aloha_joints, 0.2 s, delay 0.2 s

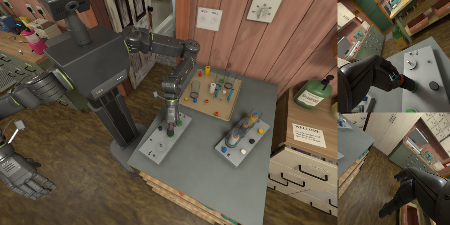R joints 109 113 -81 140 -92 80 -152, 324 -383 1173, 0 0 -100, 100 0 0, 81, tips 13 -10 103, 18 89 104, 3 90 105, -11 90 102, -24 88 86. L joints 62 51 -76 128 55 -61 28, 424 77 999, 0 0 -100, -64 76 0, 13, tips 13 -27 104, 20 -52 105, 5 -53 106, -8 -34 55, -18 -33 50. Torso joints 800. Base. Camera 697 -198 1651, -41 41 -81, 75 67 -4
[1.077, 0.892, -1.323, 2.233, 0.952, -1.058, 0.487, 0.16, 0.013, -0.027, 0.104, 0.020, -0.052, 0.105, 0.005, -0.053, 0.106, -0.008, -0.034, 0.055, -0.018, -0.033, 0.050, 1.903, 1.973, -1.422, 2.450, -1.602, 1.389, -2.652, 1.00, 0.013, -0.010, 0.103, 0.018, 0.089, 0.104, 0.003, 0.090, 0.105, -0.011, 0.090, 0.102, -0.024, 0.088, 0.086, 0.800, 0.000, 0.000, 0.000]

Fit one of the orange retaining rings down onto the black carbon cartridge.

[1.107, 0.917, -1.303, 2.249, 1.007, -1.072, 0.471, 0.48, 0.013, -0.015, 0.104, 0.020, -0.063, 0.105, 0.005, -0.068, 0.105, -0.008, -0.034, 0.056, -0.018, -0.033, 0.049, 1.904, 1.974, -1.423, 2.451, -1.602, 1.389, -2.652, 1.00, 0.013, -0.010, 0.103, 0.018, 0.089, 0.104, 0.003, 0.090, 0.105, -0.011, 0.090, 0.102, -0.024, 0.088, 0.086, 0.800, 0.000, 0.000, 0.000]
